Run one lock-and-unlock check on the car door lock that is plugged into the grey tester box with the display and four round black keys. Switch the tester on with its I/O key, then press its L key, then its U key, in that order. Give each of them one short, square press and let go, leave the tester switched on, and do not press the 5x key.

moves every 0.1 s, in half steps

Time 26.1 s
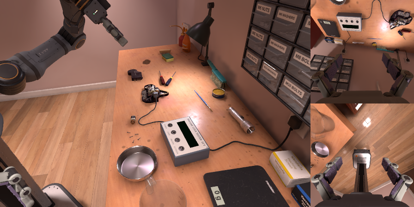C537 R436575276500600500439500421106e362542298 L469554414557582507473510596106e404561462

R494500501 L496498500500500500482
L502500498498494500500
L511504495492486497465
R494498499 L519510494486478497500
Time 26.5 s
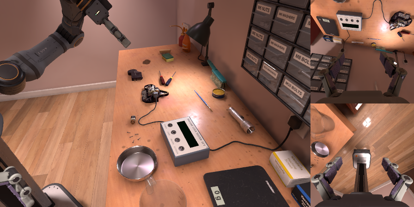C537 R436575276500600500439500421106e362542298 L470555413557582508468513594090e403558462

L525518491482470496460
L529524491480464496469
L529526491478462496466
L527528491478464496500
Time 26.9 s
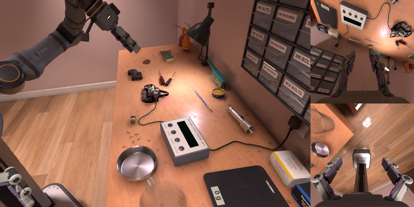C537 R437575276500600500439500421106e362543298 L476560412557582511448526581035e403557461

L527530493478464496477
L525530493479464494500
L525532493479462494470
L523532494478462496500
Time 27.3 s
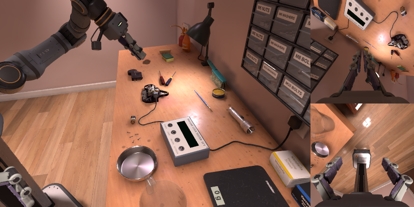C537 R437575276500600500439500421106e362543298 L482567410556582513431538562000e406558460

L521534496480462496500
L519534496480464496500
L519536496479464494500
L519536496479464494500
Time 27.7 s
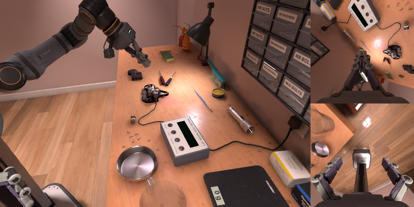C537 R436574276500600500439500421106e362543298 L486574409555582515420547538000e408559459

L521536496478464496500
L519534496480462496500
L517532494478462496500
L517532494478464496500
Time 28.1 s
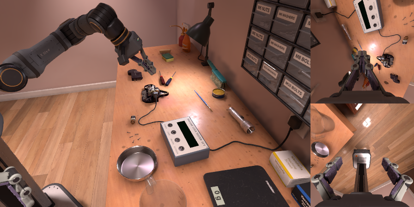C537 R436574276500600500439500421106e362543298 L491581408553583518415552510000e408555457

L517536494478464496500
L519536496478464496500
L517536496479462494500
L515536496479462494500
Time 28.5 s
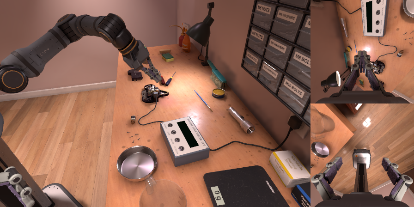C537 R437574276500600500439500421106e362543298 L495588407551584519418554482000e409550455

L513536495478464496500
L513536495478464496500
L512538497478464496500
L512538497478462496500
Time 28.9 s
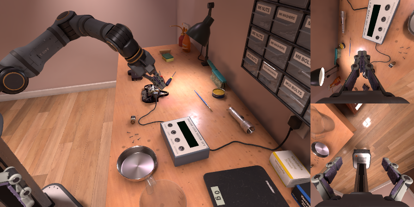C537 R437574276500600500439500421106e362543298 L498595407549585519426553459000e410547452

L510538497478462496500
L508538497478464496500
L508538497478464496500
L508540497479464494500
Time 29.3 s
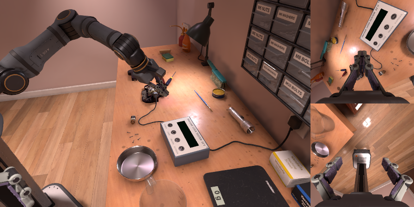C537 R437574276500600500439500421106e362543298 L501604406547586519442546433000e412546449

L508540497481464494500
L506540497478462496500
L506538499478462496500
L504540498478464496500
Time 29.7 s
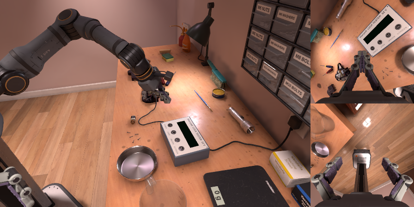C537 R437574276500600500439500421106e362543298 L503612405545588518463537415000e415545445

L504540498478464496500
L502540498478464496500
L502540498478462496500
L500540498478464496500
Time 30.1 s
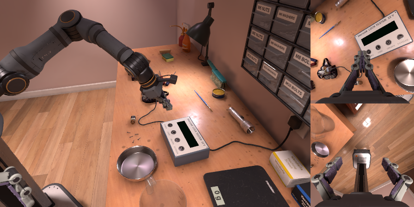C537 R437574276500600500439500421106e362543298 L504621405543589516486525404000e417546443

L500540500480464496500
L500540500480464496500
L500540500479462494500
L498538498479464494500
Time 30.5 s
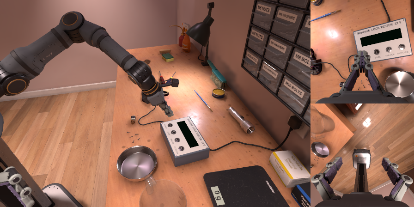C537 R437574276500600500439500421106e362543298 L505629405542590515510511401000e419547441

L496534500482468496500
L496528502486474497500
L496520500488480497500
L496514500490486499500
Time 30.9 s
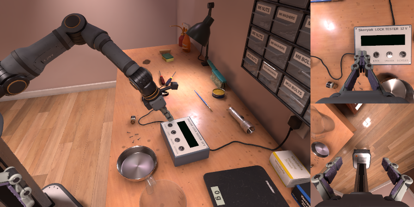C537 R437574276500600500439500421106e362543298 L505634404541590513525503403000e421548440

L498508500494492499500
hold
hold
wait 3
L494496501
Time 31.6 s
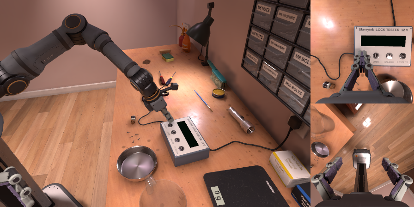C537 R437574276500600500439500421106e362543298 L505636404541590513529500404000e421549440

L492494501
L492494501
hold
L496496502
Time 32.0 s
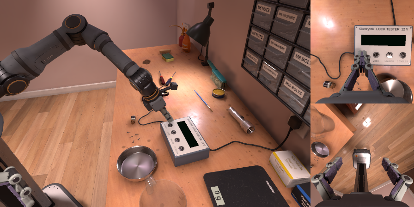C537 R437574276500600500439500421106e362543298 L505635405541590513529500404000e421549441

hold
hold
L502504498
L506510497
L504514496500498500500
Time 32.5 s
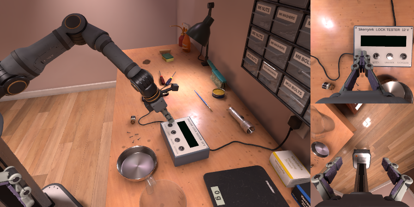C537 R437574276500600500439500421106e362543298 L506637404541590513529500404000e422548439

L500516496
L498516500
L496516502
L496510502
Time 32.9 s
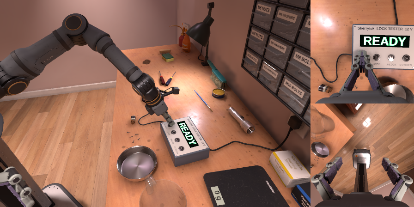C537 R437574276500600500439500421106e362543298 L506640404541590513530500404000e423548436

hold
L496486502
L496468502
L496466500
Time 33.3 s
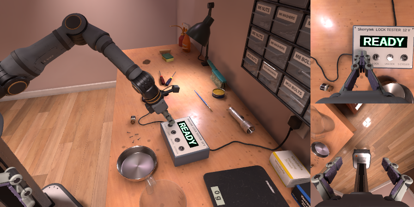C537 R437575276499600500439500421106e362543298 L506637404541590513529500404000e423548437

hold
hold
hold
hold
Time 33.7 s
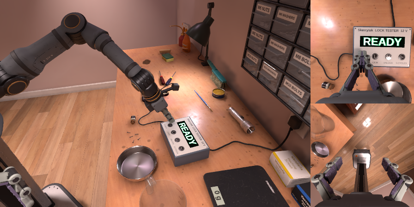C537 R437574276500600500439500421106e362543298 L506636404541590513530500404000e422547437

hold
L496496502
L499494490
L506490466
L509492451
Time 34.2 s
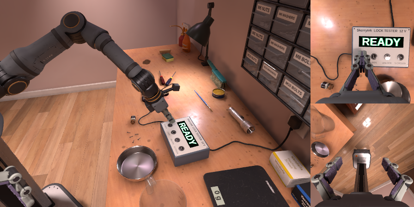C537 R437574276500600500439500421106e362543298 L507635402541590513530500404000e423545434

L510496447
L506504458
L503508476
L499512492
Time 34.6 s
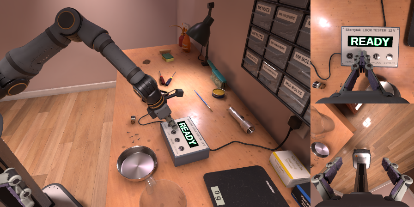C537 R437575276500600500439500421106e362543298 L509636394540590513530501405000e426541422

L496512500
L496514500
L496516500
L496514500
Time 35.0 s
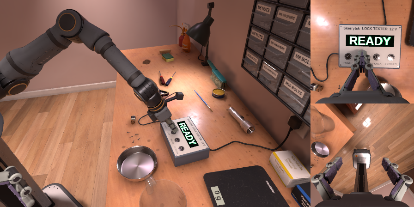C537 R437574276500600500439500421106e362543298 L509640393541591513530500404000e427542420

L498508500
L498494500
L496474500
L496464502
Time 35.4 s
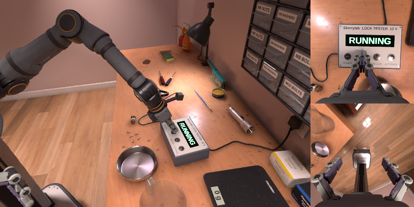C537 R437575276500600500439500421106e362543298 L509639393541590513530500404000e427541420

L496472502
hold
L496494500
hold
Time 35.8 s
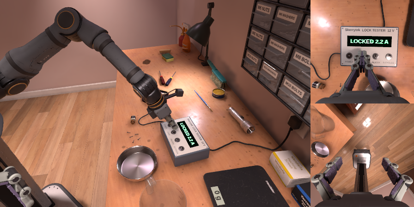C537 R437574276500600500439500421106e362543298 L509636393541590513530500404000e426540422

hold
hold
L502494478
L509492455
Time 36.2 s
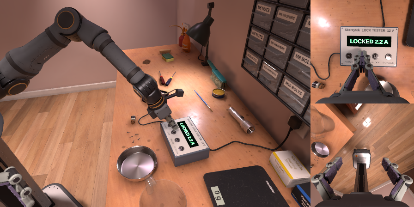C537 R437574276500600500439500421106e362543298 L509636392541590513530500404000e426540420

L512496443
L510502447
L506508466
L502510484
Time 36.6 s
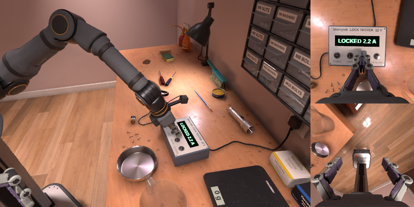C537 R437575276500600500439500421106e362543298 L512636383540590513530501405000e428539407

L498512498
L496512500
L496516500
L496518500
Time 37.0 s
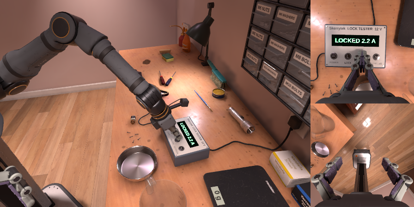C537 R437574276500600500439500421106e362543298 L512639382541591513530500404000e429540406

L496514502
L496506502
L496486502
L496466502500500500500
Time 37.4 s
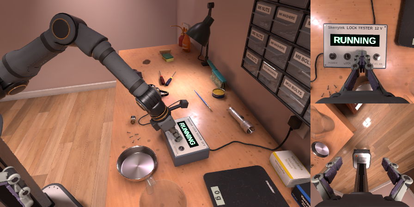C537 R436574276500600500439500421106e362543298 L512640382541590513530500404000e429540406

L496466502
hold
R490498501
hold
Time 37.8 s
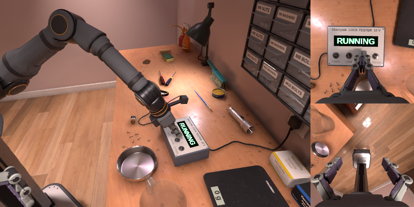C537 R436574276500600500439500421106e362543298 L511636382541590513529500404000e428538407

L498498500
L498494500500500500540
L496472500500500500540
L490448501500500500540
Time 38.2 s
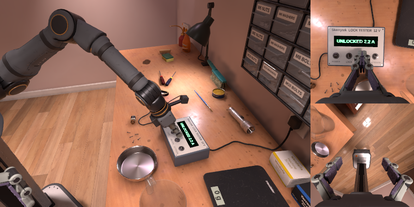C537 R437575276500600500439500421106e362542298 L512635382541590513530500404000e428538408

L480424502500500500540
L469410505500500500540
L459412506500500500540
L455422507500500500540
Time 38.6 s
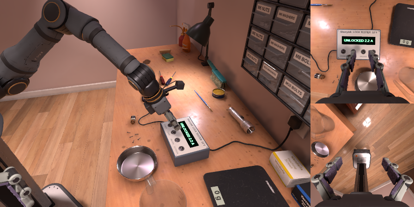C537 R437574276500600500439500421106e362542298 L508622383541590513529500404036e422531415

L455440505500500500540
L461456506500500500540
L475476503500500500534
hold
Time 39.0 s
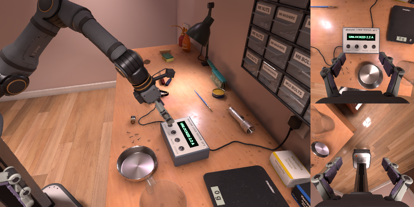C537 R436574276500600500439500421106e362543298 L501611384542590512529499404099e416528422

hold
L496498500
hold
hold
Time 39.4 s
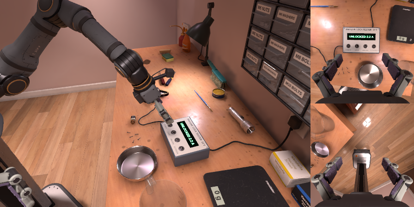C537 R437575276500600500439500421106e362543298 L501611384542590512529499404106e416527422

hold
hold
hold
hold
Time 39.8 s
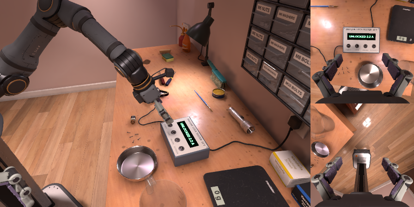C537 R437574276500600500439500421106e362542298 L500611384542590512529499404106e416527422

hold
hold
hold
hold
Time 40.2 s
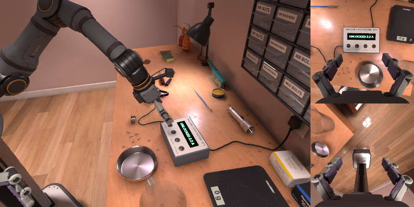C537 R437574276500600500439500421106e362542298 L500611384542590512529499404106e416527422

done
